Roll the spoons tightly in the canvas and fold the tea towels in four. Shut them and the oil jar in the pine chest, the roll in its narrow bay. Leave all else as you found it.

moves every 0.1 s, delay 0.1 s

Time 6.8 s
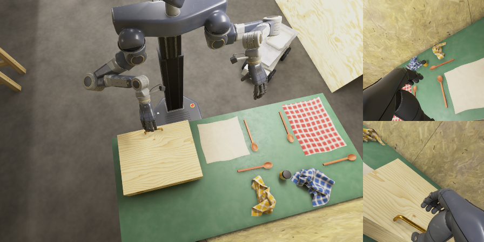C567 R463748347504599483523483404055t515512624i521582625m504582625r488583622l473585610e381726399 L587709379500600500453500588096t515512623i521394624m504394625r487393622l472396602e618687461

R499500501
hold
hold
hold
hold
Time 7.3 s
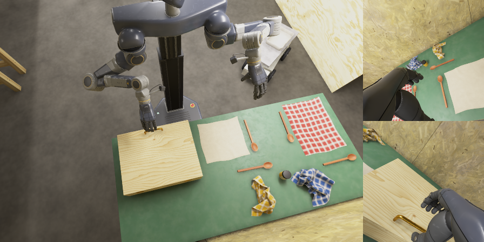C567 R463748347504599483523483404055t515512624i521582625m504582625r488583622l473585610e381726399 L586709379500600500453500588096t515512623i521394624m504394625r487393622l472396602e618687461

R499499501
R498499501 L499499502
hold
hold
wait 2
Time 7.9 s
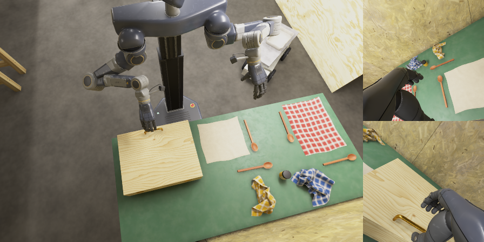C567 R463748347504599483523483404055t515512624i521582625m504582625r488583622l473585610e381726399 L586709380500600500453500588096t515512623i521394624m504394625r487393622l472396602e618687461

R500504500t500505500i500495500m500495500r500495500l500497500
R500508500
R500512499t500505500i500495500m500495500r500495500l500497500
R499516497t500504500i500496500m500496500r500496500l500497500
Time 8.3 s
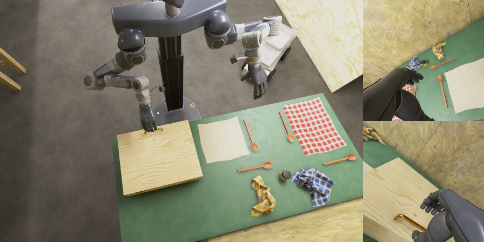C567 R463751347504599483523483404046t515516624i521578625m504577625r488579622l473582610e381726400 L586709380500600500453500588096t515512623i521394624m504394625r487393622l472396602e618687461

R499518497t501510498i500494499m500497499l500495500
R500517497t500502500i500498500m500499500r500498500l500499500
R500517498499500500500t500509498i500495499m500497499l500498500
R500517498t499497501i500502501m500500501
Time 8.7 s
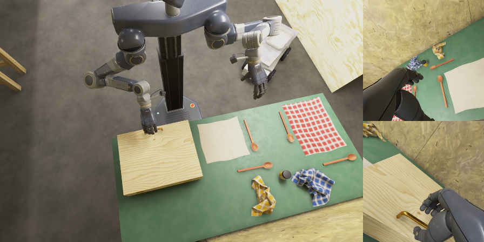C567 R463759345504598483523482404036t515522624i521573625m504574625r488575622l472579610e381728405 L586709380500600500453500588096t515512623i521394624m504394625r487393622l472396602e618687461

R500514498
R499509499
R499505500i500501500
hold
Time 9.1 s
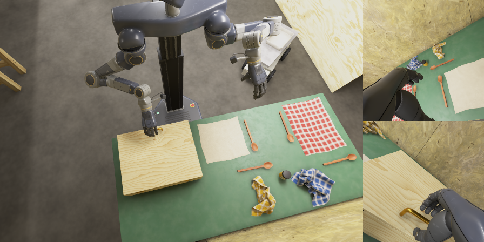C567 R463764344504598483523482404039t515520624i521574626m504574626r488575622l472577610e381729407 L586709380500600500453500588096t515512623i521394624m504394625r487393622l472396602e618687461

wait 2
Rt500505500i500494500m500494500r500495500l500497500
hold
Rt500505500i500494500m500494500r500495500l500497500
Rt500505500i500494500m500494500r500495500l500496500
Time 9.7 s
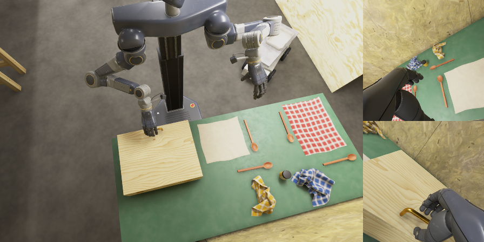C567 R463764344504598483523482404030t515524624i521569626m504569626r488571622l472575610e381729407 L586709380500600500453500588096t515512623i521394624m504394625r487393622l472396602e618687461

Rt500504500i500494500m500494500r500495500
Rt500504500i500494500m500494500r500495500l500496500
Rt500505500i500494500m500494500r500495500l500495500
Ri500494500m500494500r500495500l500495500
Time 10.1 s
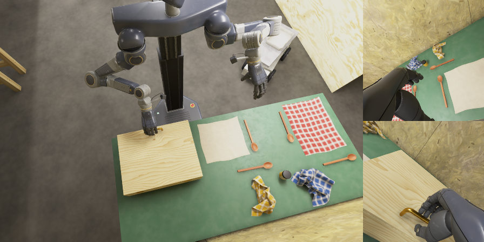C567 R463764344504598483523482404020t515528625i521563626m504563626r488566622l472571610e381729407 L586709380500600500453500588096t515512623i521394624m504394625r487393622l472396602e618687461

Rt500504500i500493500m500494500r500495500l500495500
Rt500505500i500493499m500494499r500494500l500494499
Rt500505500i500493499r500494500l500494499
Rt500505500i500498499m500499499r500494500l500494500
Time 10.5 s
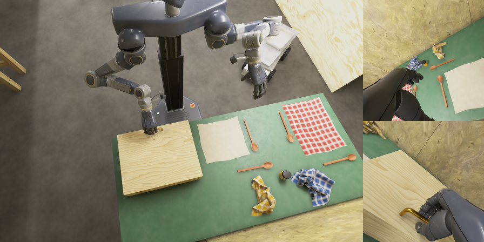C567 R463764344504598482523482404008t515533625i521557626m504557626r488559622l472565610e381729407 L586709380500600500453500588096t515512623i521394624m504394625r487393622l472396602e618687461

Rt500505500r500499499l500495500
Rt500502499i500497499m500498499r500498499l500493500
Rt501513495i499490497m500494498r500496498l500491500
Rt503525489i499483494m500490496
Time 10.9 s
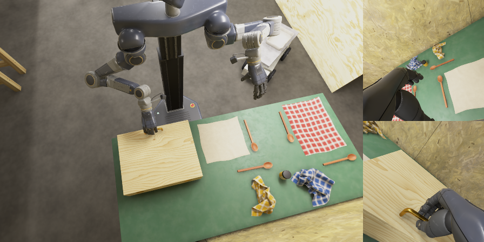C567 R463764344504598483523482404003t515537625i521556626m504556626r487558622l472556609e381729407 L586709380500600500453500588096t515512623i521394624m504394625r487393622l472396602e618687461

Rt504532483i498479490m501488494r501494497l501496500
Rm501490495r501494498l501497499
Rt504532483m501490495
Rt504532484r501495498
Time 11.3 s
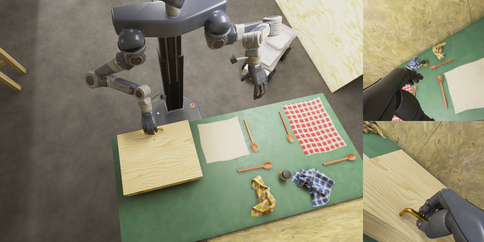C567 R463764344503598482523482404000t515539624i522553625m504553625r487556622l472552610e381729407 L586709379500600500453500588096t515512623i521394624m504394625r487393622l472396602e618687461

Ri497481491 L499499502
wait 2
R500496503
R500494503
R500493503
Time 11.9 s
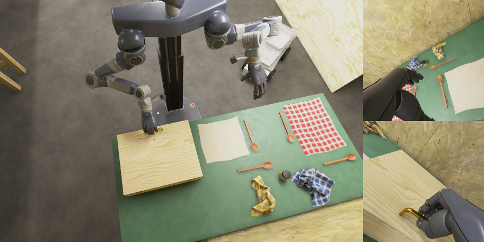C567 R463764344503598482523482404000t516539624i523553625m504553625r488556622l472552610e381729406 L586709379500600500453500588096t515512623i521394624m504394625r487393622l472396602e618687461

R500492503
R500492503
R500492503501501498500
R500491503l502496499
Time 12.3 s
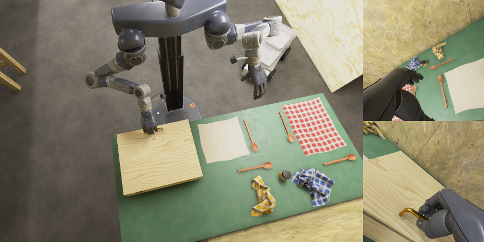C567 R463761343504598483523483404000t516539624i523553625m504553625r488556622l472552610e381729405 L586709379500600500453500588096t515512623i521394624m504394625r487393622l472396602e618687461

R500491503
R500491503
R500492503
R500492503
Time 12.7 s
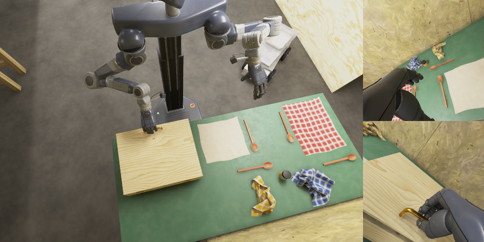C567 R463759343504599483523483404000t516539624i523553625m504553625r488556622l472552610e381728404 L586709379500600500453500588096t515512623i521394624m504394625r487393622l472396602e618687461

R500492502
R500491502
R500491502
R500492502
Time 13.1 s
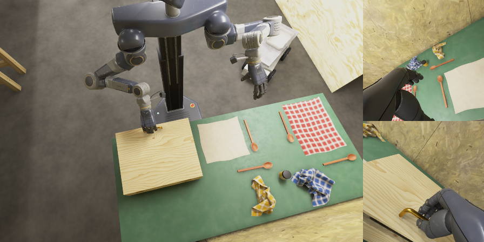C567 R463756343504599483523483404000t516539624i523553625m504553625r488556622l472552610e382728402 L586709379500600500453500588096t515512623i521394624m504394625r487393622l472396602e618687461

R500492502
R500491502
R500491502
R500492502
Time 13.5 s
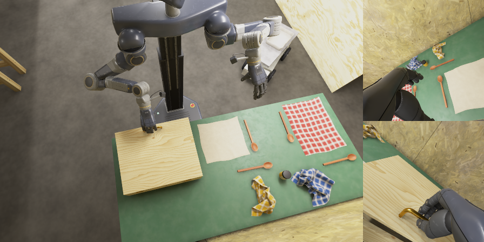C567 R463754342504599483523483404000t516539624i523553625m504553625r488556622l472552610e382728401 L586709379500600500453500588096t515512623i521394624m504394625r487393622l472396602e618687461

R500491502t503531484i496480490l502495498
R500491502
R500492502
R500492502
